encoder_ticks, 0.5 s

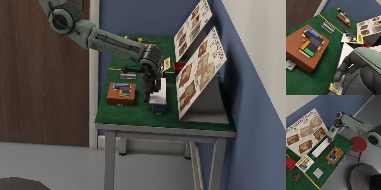R joints 35 30 50 38 -88 -107, 587 -197 49, 4 2 -100, 38 92 4, 13, tips 22 34 128, 23 79 130, 8 53 89, -13 48 80. Torso joints 787. Base. Camera 30 -1814 861, 29 86 -42, 96 -29 5
2442,2393,2616,2486,1041,834,13,22,34,128,23,79,130,8,53,89,-13,48,80,787,0,0,2048

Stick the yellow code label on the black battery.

2435,2392,2606,2487,1060,835,13,22,34,128,23,79,130,8,53,90,-13,48,80,787,0,0,2048
